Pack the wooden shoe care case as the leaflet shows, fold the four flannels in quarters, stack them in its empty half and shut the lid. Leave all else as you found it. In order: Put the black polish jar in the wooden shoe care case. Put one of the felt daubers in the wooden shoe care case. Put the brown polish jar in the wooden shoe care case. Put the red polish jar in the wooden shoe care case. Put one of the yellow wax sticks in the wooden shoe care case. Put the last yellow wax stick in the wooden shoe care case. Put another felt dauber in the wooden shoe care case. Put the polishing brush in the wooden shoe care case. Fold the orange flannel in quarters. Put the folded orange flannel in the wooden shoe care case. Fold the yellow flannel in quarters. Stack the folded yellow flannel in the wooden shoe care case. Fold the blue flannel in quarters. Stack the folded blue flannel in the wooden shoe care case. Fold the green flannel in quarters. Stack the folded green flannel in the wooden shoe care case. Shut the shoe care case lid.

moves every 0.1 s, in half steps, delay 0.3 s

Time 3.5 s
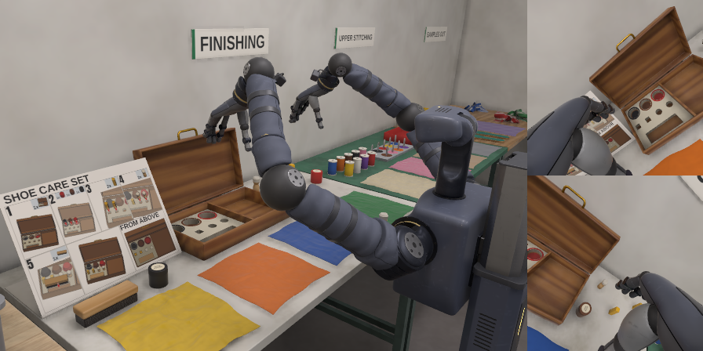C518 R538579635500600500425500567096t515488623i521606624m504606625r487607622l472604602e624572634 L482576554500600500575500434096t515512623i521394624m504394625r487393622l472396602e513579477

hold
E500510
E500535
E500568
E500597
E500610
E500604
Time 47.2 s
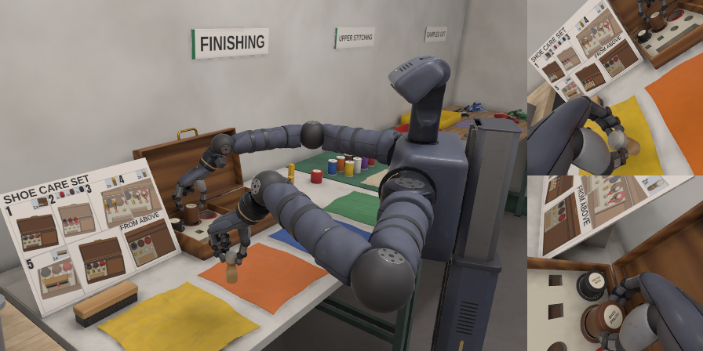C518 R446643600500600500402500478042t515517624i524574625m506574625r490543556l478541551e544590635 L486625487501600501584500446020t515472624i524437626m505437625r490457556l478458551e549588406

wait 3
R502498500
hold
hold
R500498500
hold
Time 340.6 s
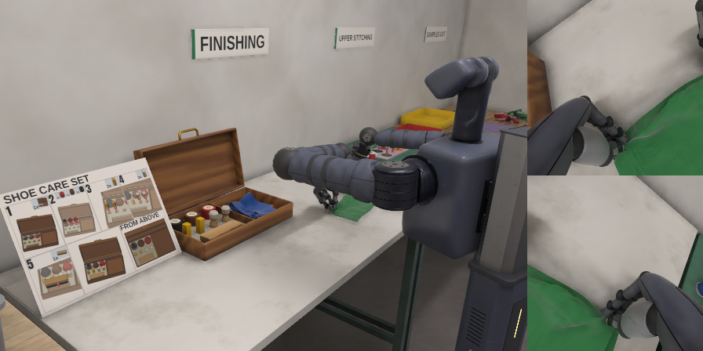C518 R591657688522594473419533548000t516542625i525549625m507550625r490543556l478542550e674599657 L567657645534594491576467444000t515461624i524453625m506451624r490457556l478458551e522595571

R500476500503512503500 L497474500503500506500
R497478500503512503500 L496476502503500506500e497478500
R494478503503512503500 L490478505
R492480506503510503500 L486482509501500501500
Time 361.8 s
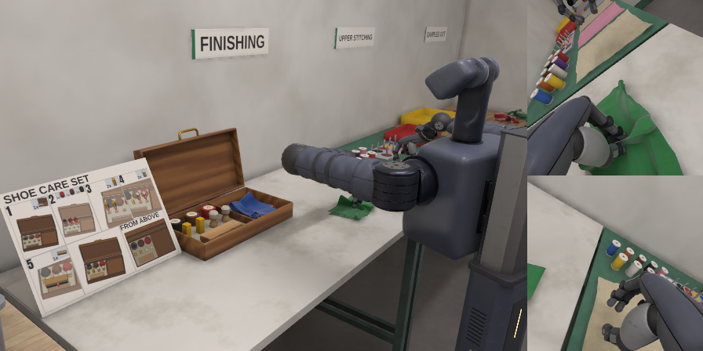C518 R641631696488599501438492578024t515527624i524567625m506567625r490540566l478539559e731591636 L591660657500600501446501416000t514465625i524451625m506449626r490457556l478458551e528594576

L501468499
L500468500
L500470500
L501472501
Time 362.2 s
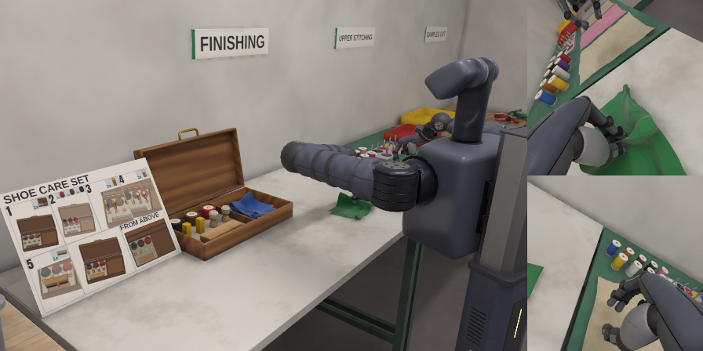C518 R641631696488599501438492578024t515527624i524567625m506567625r490540566l478539559e731591636 L591655657500600501446501416000t514465625i524451625m506449626r490457556l478458551e527591576

L500476500
L500482500
L500488500
hold
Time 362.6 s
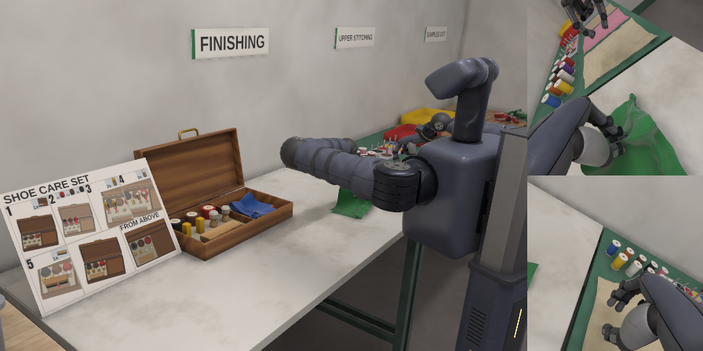C518 R641631696488599501438492578024t515527624i524567625m506567625r490540566l478539559e731591636 L591649657500600501446501416000t514465625i524451625m506449626r490457556l478458551e527588576

L500498500
hold
hold
L500490500
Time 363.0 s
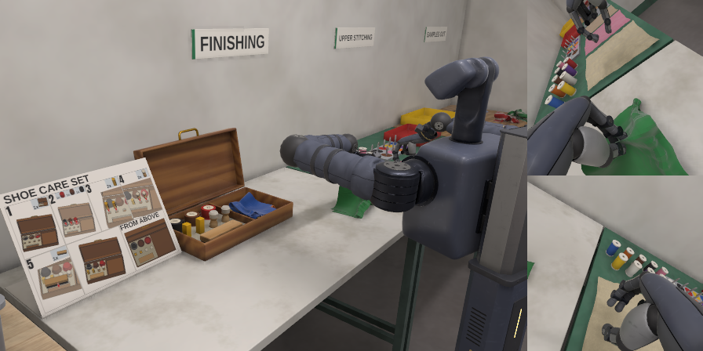C518 R641631696488599501438492578024t515527624i524567625m506567625r490540566l478539559e731591636 L591646657500600501446501416000t514465625i524451625m506449626r490457556l478458551e527587576

L501478499e501484501
L500466500e500474497
L499458499
L499454499
L500450500
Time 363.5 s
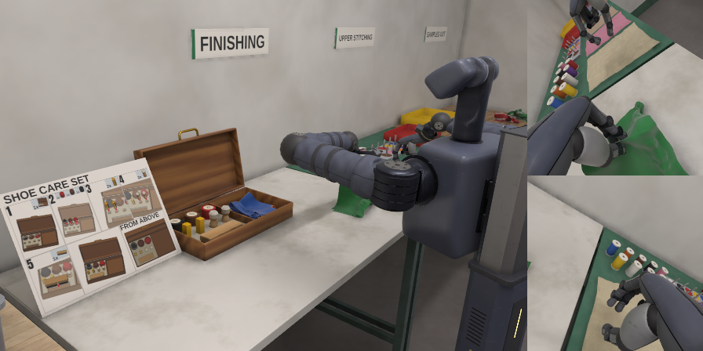C518 R641631696488599501438492578024t515527624i524567625m506567625r490540566l478539559e731591636 L591643657500600501446501416000t514465625i524451625m506449626r490457556l478458551e527586576

L499454499
L497454497
L490458491497496500500
L482462484497492500500
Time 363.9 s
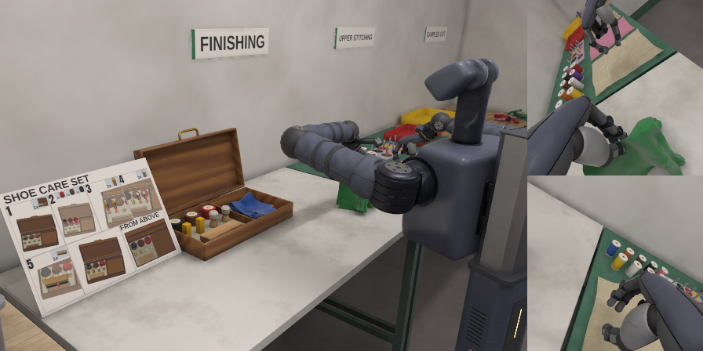C518 R641631696488599501438492578024t515527624i524567625m506567625r490540566l478539559e731592636 L591633657500600501446501416000t514465625i524451625m506449626r490457556l478458551e527581575

L475474477496484499500
L472486472496476499500e479470473
L467494467496474499500
L467496467494476500500
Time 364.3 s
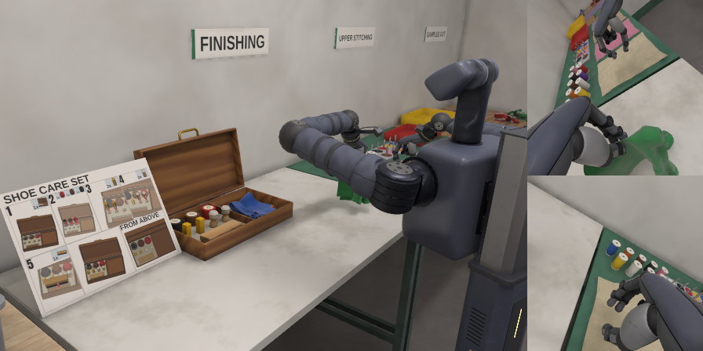C518 R641631696488599501438492578024t515527624i524567625m506567625r490540566l478539559e731592636 L588625654500600499450500414000t514465625i524451625m506449626r490457556l478458551e525576573

L466500466493476499500
L466500469496476499500
L466500469496476499500
L467500467494476500500
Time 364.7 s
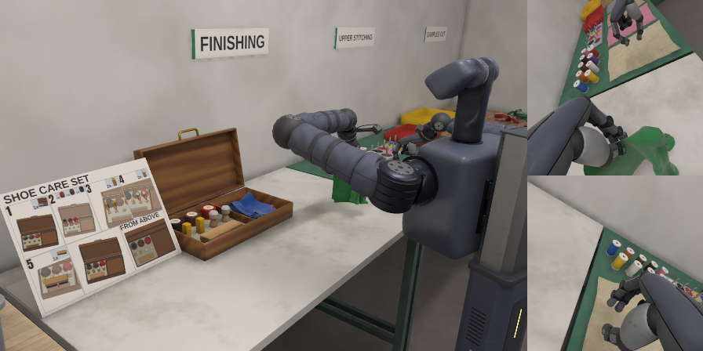C518 R641631696488599501438492578024t515527624i524567625m506567625r490540566l478539559e731591636 L581623648501600496466496406000t514465625i524451625m506449626r490457556l478458551e520571567

L467500467494478500500e485480470
L467500467494478500500e485482470
L467500467494476500500
L466500466494476500500
